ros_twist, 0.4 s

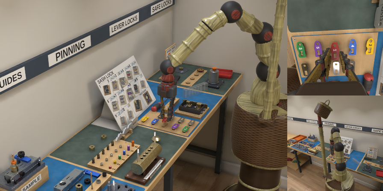R 451 404 57, 0 2 -100, 100 1 0, 25. Base. Camera -405 2231 1137, 43 -79 -43, -88 -48 0

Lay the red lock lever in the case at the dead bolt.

twist: {linear: {x: -0.086, y: -0.208, z: 0.076}, angular: {x: -0.02, y: 0.00, z: 0.00}}
gripper: {position: 0.018}
cmd_vel: {linear: {x: 0.000, y: 0.000}, angular: {z: 0.000}}
